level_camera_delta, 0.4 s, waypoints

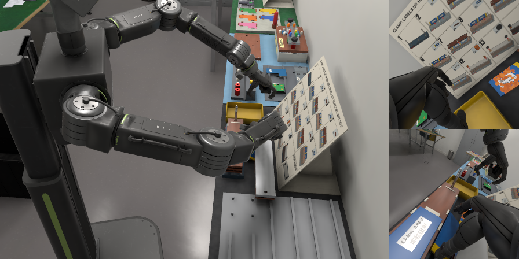R 176 853 974, -27 96 6, 12 -3 99, 81, tips 13 -6 105, 17 85 105, 3 89 105, -11 88 102, -23 84 88. L 242 801 1172, 0 100 0, -99 0 11, 35, tips 13 -7 94, 13 -72 95, 5 -36 62, -8 -33 55, -18 -33 50. Base. Camera 899, -1 63 78, 100 1 0

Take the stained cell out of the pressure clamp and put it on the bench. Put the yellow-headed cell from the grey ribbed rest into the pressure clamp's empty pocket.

R500508500499500496500t500497499i500503499m500499501r500501500l499502499 L500500501500500501501t500500501m500500500r500500500l500500499 B500500500
